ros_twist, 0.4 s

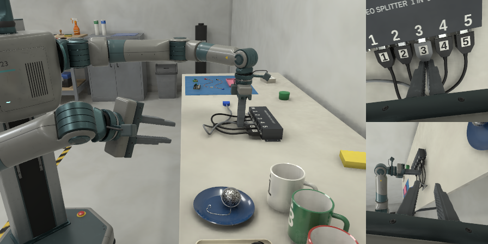R 723 140 166, -1 93 -38, 1 -38 -93, 34. L 635 607 24, -1 -1 -100, 68 -74 0, 8. Camera 1268 -336 484, -66 65 -37, 71 71 -2

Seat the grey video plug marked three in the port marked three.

right_twist: {linear: {x: 0.000, y: -0.001, z: 0.000}, angular: {x: 0.00, y: 0.00, z: 0.00}}
right_gripper: {position: 0.034}
left_twist: {linear: {x: 0.007, y: 0.007, z: 0.001}, angular: {x: 0.00, y: 0.00, z: 0.00}}
left_gripper: {position: 0.000}
